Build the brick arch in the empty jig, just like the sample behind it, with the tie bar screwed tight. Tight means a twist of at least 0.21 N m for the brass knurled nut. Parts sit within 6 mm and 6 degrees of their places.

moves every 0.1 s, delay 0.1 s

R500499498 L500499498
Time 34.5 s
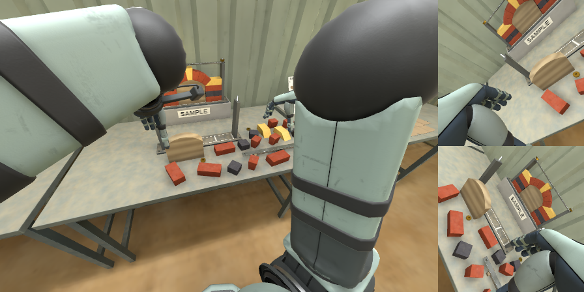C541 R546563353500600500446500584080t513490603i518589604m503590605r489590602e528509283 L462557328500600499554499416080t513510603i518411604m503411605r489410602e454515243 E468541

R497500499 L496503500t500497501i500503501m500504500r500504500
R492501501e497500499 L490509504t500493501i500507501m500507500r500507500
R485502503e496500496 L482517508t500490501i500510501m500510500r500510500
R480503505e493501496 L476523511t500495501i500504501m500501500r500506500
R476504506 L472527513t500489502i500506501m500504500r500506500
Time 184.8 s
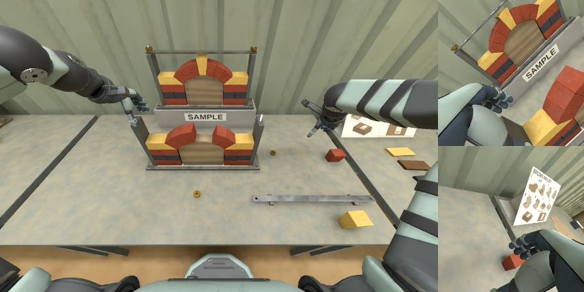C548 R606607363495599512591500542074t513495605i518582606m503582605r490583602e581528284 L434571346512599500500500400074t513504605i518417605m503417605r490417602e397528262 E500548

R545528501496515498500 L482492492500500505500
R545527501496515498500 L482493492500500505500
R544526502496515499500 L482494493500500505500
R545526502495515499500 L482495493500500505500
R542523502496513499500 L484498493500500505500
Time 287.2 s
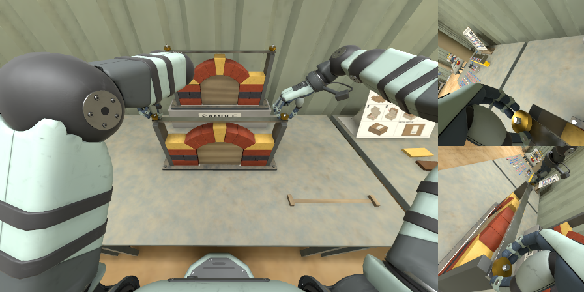C548 R557579359500600501400500501025t513520605i520558606m505558605r491534555e584533287 L442581359500600499599500484027t512482604i520442605m506442605r492466555e466528288 E500548

R498498496500498499500t501516495i499492497m500494497 Lt502479494i498509497m499509496r500500497
Rt500514496m500495498r500500497 L498499496t501485496i499507498m499507497
R498498497500500500500t501518495i499490497m499493498 Lt501483495i499510497m500511496
R498498498500511501500t502519495i499490498m499492498r500500498 L497499496499510500500t501481494r500500498
R498498497500528501500r500500498 L496499496499527500500r500500498
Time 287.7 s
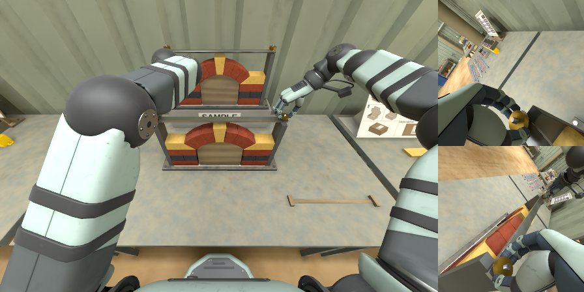C549 R557579358500600501400500502022t512522604i521557605m505556604r491534552e585532285 L442581358499600499599500483021t514478604i520444605m505444604r492466552e465526286 E500548

R497498496500539500500t502518495m500494498r500500498 L497499496499538500500r500500498
R497498497500546500500t503515496i498492498m501495498r500500498e511483473 L497499497500545499500t498482494i499508498m499509497r500500498
R497498498500550500500t505512497i498494498m501497499r500501498 L498499498500549499500t496484495m499508497r500500498
R497498497500551500500t506509498i498496499m500498499r500501498 L498499498500550499500t495486496i499507499m500507498r500499498
R497498497500551500500t506506499i499497499m500499500 L498499498500550499500t495488497m500507498r500499498
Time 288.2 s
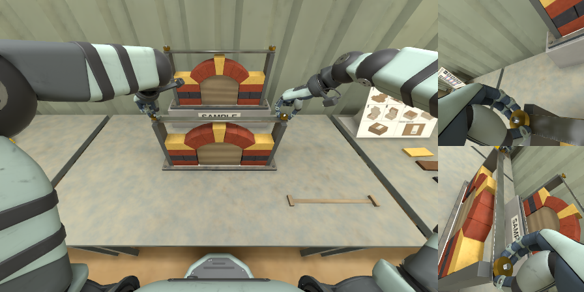C548 R557579358500600501437499578022t510522604i520556605m505557605r491534549e589522270 L442581359499600498553499415021t516477604i521443605m505444605r492466549e439512272 E500548

R497498498500551500500t506505499r500501499 L498499497501551499500t495490497i499506499m501506498
R498499498500551499500t505504499r500501500 L498500497501551499500t495491498i499505499m500506498r500499499
R498499498500552499500e462487510 L498500498500551500500t494494498i499504499m501505498
R498499498500552500500t504506499i499495499m500497499 L498500498500551500500t494496499m500504499
R499499498500552500500t503508498i499493498m500495498 L499500498500552500500
